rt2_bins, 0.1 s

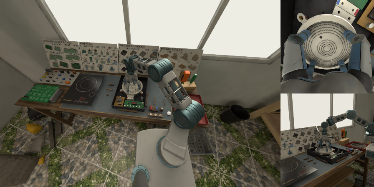R 580 274 76, 0 1 -100, 41 91 2, 135, tips 0 -79 160, 77 0 160, 0 76 160, -77 0 160. Base. Head 3 55. Camera 12 167 760, 57 3 -82, 5 -100 0

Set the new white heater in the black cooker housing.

0 128 128 126 128 128 128 0 128 128 128 128 128 128 128 128 128 128 128 128 128 128 128 128 128
